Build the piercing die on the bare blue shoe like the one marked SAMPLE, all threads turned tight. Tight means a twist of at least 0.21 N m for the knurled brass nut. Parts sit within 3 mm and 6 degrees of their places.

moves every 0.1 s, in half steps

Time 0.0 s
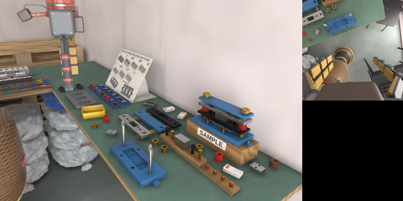C523 R446549395500600500530500405132e350447423

R496496501
B502498500
B507494500
R500498500 B514488500
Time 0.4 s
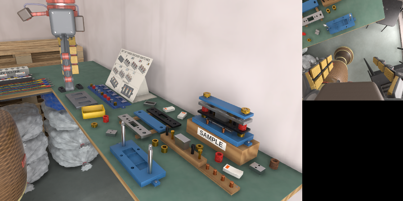C523 R447549394500600500530500405132e351447423

B521481500
B528475500
B534470500
B539467500
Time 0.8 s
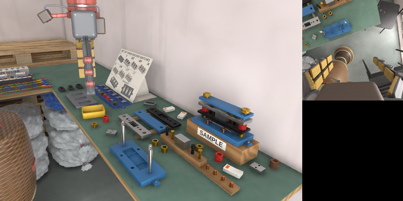C523 R462549387500600500530500405132e365447417

B542464500
B544462499
B545460499
B545461500
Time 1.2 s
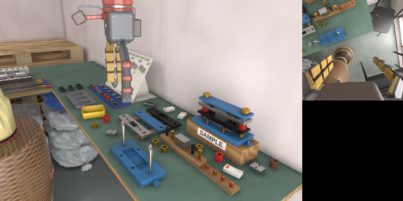C523 R484549378500600500530500405132e386447407

B544462500
B540465500
B536469500
B530474500
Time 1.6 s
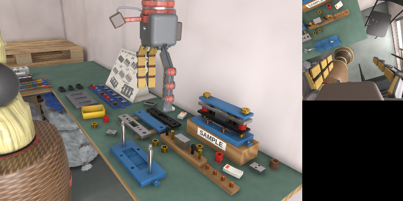C523 R503549369499600501530501405132e405447399

B525479500
B517485500
B510491500
hold
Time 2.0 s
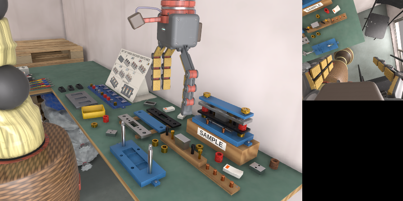C523 R510549365499600500530501405132e414446395

hold
hold
hold
hold
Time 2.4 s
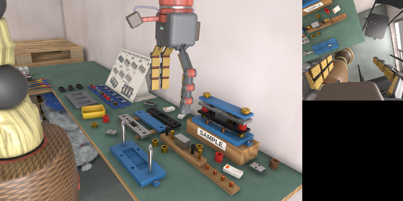C523 R510549366500600500530500405132e415447394

hold
hold
hold
R507486508499498498460
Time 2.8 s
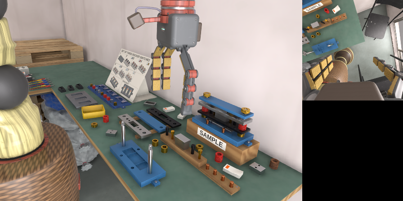C523 R510549366499600500530501405132e415447394

R522478517499498498460
R547484534499496498460
R570500548500494500500
R586516558500490500500
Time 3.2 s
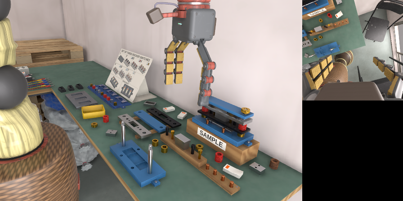C523 R521548373499600500533500406132e421448394

R591524561500490500500
R586530560501490498500
R584532559501490498500
R583534557501492496460
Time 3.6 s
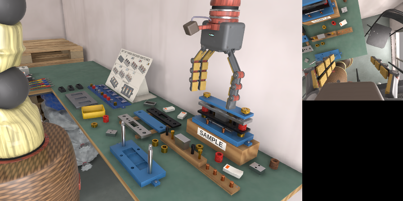C523 R540555385499600500540500408116e438453395

R586534558501492498460
R586536558501490498460
R586538560501490498460
R586538558501490498461
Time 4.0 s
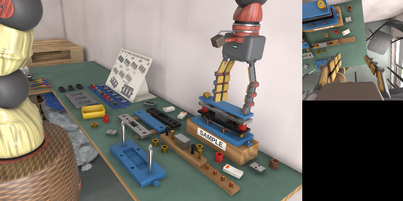C523 R558563397499600500545500411079e455462399

R586536558501492498500
R586534558501492496500
R586536558501492496500
R585536556501490498500
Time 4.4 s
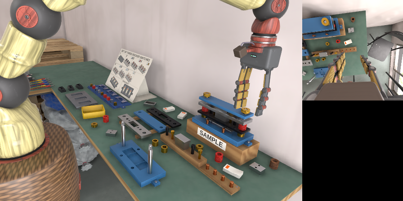C523 R575571409499600500551500414054e471474403

R585536556501490498500
R585536556501490498500
R583542555499492498500
R573558550499492498500
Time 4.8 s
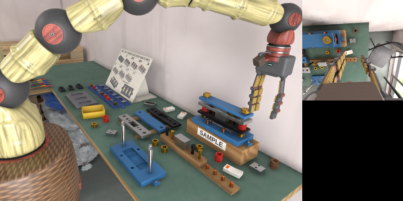C523 R593579421499600500556500417054e487492409

R559576539
R536592523501496498500
R513602509
R500608500
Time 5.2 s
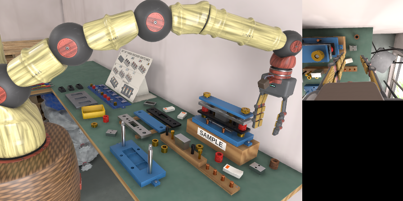C523 R600599426499600500558500419054e496509412

R497606497
R497598497
R498584499
R498560499
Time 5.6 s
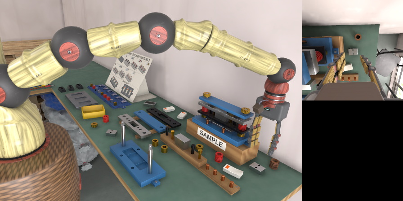C523 R600618426499600500558500419054e499517413

R496536499
R495514497
R496502499
hold
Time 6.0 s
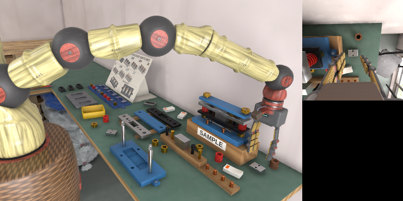C523 R600622425500600500558500419054e500519413

hold
hold
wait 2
R493494498
R493492498
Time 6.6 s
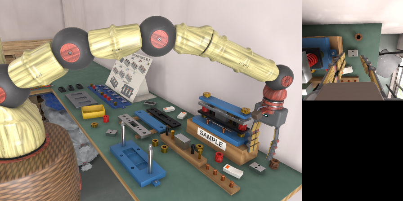C523 R600622425500600500558500419054e500519413

hold
hold
hold
hold
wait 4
